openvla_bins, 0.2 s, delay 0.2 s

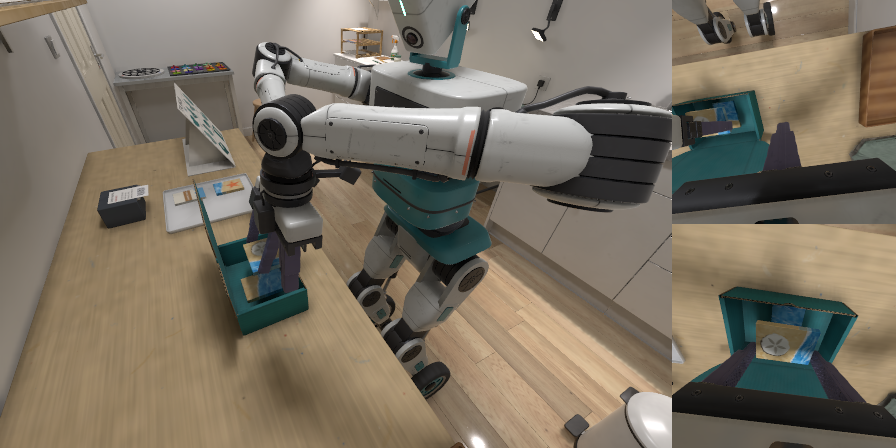R -182 66 704, -34 83 44, 44 55 -71, 101. L -76 96 499, -8 81 58, 44 55 -71, 0. Base. Camera 1404, 0 -79 -61

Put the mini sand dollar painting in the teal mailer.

128 148 144 128 128 128 181 128 128 128 128 128 128 0 128 128 128
